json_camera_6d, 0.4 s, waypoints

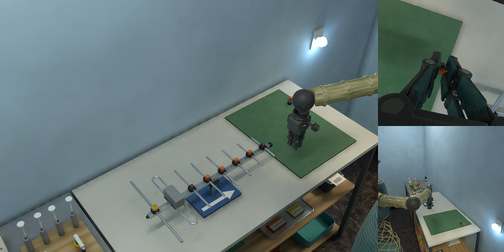R 447 71 1868, 1 74 67, -80 41 -44, 12. Base. Camera 2231, 0 -75 -67
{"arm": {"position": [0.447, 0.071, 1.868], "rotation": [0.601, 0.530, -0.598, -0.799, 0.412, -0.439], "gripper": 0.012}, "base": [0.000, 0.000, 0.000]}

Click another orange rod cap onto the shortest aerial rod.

{"arm": {"position": [0.328, 0.038, 1.800], "rotation": [0.602, 0.531, -0.596, -0.799, 0.406, -0.444], "gripper": 0.000}, "base": [0.000, 0.000, 0.000]}
